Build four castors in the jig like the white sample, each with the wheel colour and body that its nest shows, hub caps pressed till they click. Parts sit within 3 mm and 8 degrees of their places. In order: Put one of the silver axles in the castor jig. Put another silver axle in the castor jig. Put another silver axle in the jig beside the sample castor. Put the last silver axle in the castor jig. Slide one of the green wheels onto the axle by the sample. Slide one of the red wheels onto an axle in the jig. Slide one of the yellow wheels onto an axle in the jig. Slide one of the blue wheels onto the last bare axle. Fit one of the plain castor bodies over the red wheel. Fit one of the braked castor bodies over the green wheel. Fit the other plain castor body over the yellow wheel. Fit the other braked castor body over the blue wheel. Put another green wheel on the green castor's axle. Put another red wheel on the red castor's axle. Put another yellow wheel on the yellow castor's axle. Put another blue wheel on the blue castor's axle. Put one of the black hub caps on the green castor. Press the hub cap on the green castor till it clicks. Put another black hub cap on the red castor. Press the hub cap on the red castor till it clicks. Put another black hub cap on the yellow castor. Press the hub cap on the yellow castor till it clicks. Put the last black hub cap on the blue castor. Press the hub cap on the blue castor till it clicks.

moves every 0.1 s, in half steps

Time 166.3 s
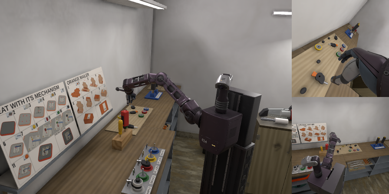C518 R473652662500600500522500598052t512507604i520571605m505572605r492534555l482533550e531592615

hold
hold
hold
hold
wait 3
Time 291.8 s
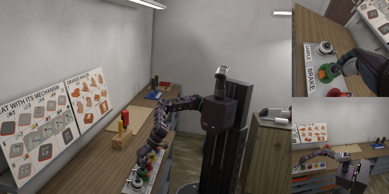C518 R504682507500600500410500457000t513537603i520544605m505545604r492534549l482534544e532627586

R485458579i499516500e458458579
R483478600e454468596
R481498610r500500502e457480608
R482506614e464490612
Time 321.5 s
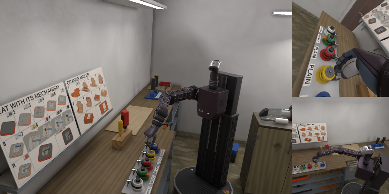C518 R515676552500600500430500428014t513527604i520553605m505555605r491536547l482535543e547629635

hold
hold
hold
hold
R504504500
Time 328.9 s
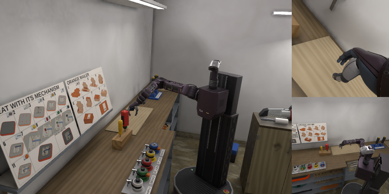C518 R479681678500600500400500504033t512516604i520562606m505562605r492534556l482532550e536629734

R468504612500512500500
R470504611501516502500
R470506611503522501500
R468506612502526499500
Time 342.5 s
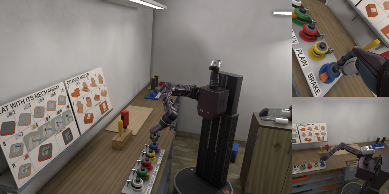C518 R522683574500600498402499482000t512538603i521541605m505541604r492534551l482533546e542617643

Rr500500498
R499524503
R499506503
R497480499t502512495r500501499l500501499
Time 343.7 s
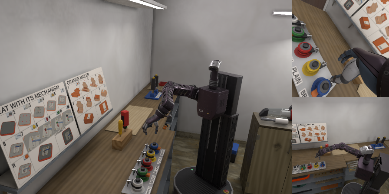C518 R514664566500600500402500482049t513508605i520570605m505570605r492534553l482533548e547613638

Rr500500502
hold
hold
hold
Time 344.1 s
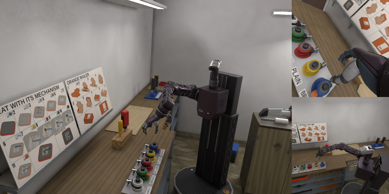C518 R514663566500600500402500482050t513508605i520570605m505571605r492534555l482533550e547613638

hold
hold
hold
hold
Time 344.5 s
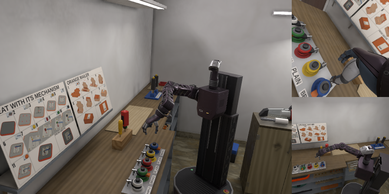C518 R514663566500600500402500482050t513508605i520570605m505571605r492534555l482533550e547613638

done
